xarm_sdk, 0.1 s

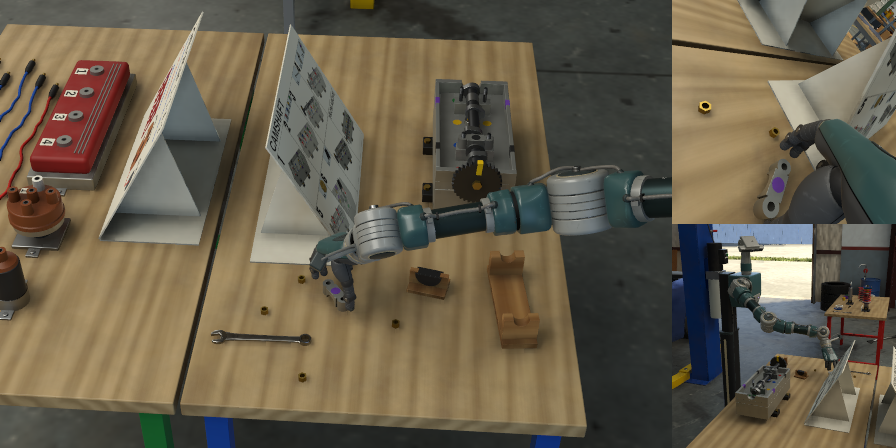R 717 -361 34, 1 -1 -100, 59 -80 1, 83, tips 15 -2 125, 24 96 126, 7 95 126, -10 40 66, -21 39 60. Base. Camera 628 987 1308, 5 -77 -64, -100 -6 0
arm.set_servo_cartesian([717.0, -360.8, 33.9, 179.3, 0.1, 36.4])
arm.set_gripper_position(733)
arm.move_thumb(15.2, -2.0, 124.6)
arm.move_index(24.0, 96.1, 125.7)
arm.move_middle(6.6, 95.3, 125.6)
arm.move_ring(-9.6, 40.1, 65.7)
arm.move_little(-20.9, 38.8, 59.7)
base.move(0.0, 0.0, 0.0)

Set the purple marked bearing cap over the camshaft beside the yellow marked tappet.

arm.set_servo_cartesian([717.1, -361.7, 21.7, 179.2, 0.1, 36.4])
arm.set_gripper_position(728)
arm.move_index(23.9, 95.4, 125.7)
arm.move_middle(6.5, 95.5, 125.6)
arm.move_ring(-9.7, 40.2, 65.6)
arm.move_little(-20.7, 38.7, 59.7)
base.move(-0.1, -0.1, 0.0)
